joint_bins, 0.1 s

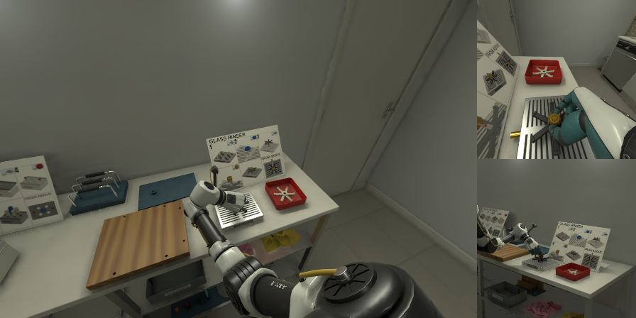R joints 27 -2 67 -49 -100 137, 503 -362 76, 37 -34 -86, -67 -74 0, 10, tips 12 29 124, 15 65 125, 7 44 67, -10 40 59, -21 39 54. Torso joints 447. Base. Head -36 36. Camera 64 -54 705, 66 -47 -59, -58 -81 0

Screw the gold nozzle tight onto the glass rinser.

141 129 107 135 119 151 0 128 128 128 128 128 128 128 128 128 128 128 128 128 128 128 128 128 128 128 128 128
